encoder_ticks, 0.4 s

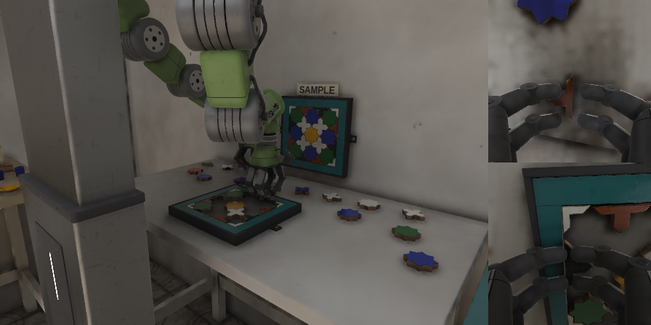R joints -29 -20 34 81 141 117 -9, 366 -37 36, 0 0 -100, -100 1 0, 3, tips 18 -10 130, 18 9 130, -18 9 130, -18 -10 131. L joints 2 26 15 39 29 -96 -49, 588 217 18, 0 0 -100, -23 97 0, 17, tips 18 16 131, 18 -16 130, -18 -16 131, -18 16 131. Torso joints 844. Base. Camera -310 -590 362, 70 66 -25, 68 -73 -1
1716,1821,2438,2966,3655,3374,1946,3,18,-10,130,18,9,130,-18,9,130,-18,-10,131,2073,2345,2223,2490,2381,951,1486,17,18,16,131,18,-16,130,-18,-16,131,-18,16,131,844,0,0,2048

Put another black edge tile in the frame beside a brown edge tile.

1717,1832,2420,2953,3669,3348,1959,0,18,-5,127,18,1,126,-18,0,124,-18,2,123,2073,2360,2204,2475,2370,977,1477,17,18,16,131,18,-15,130,-18,-15,130,-18,16,130,844,0,0,2048
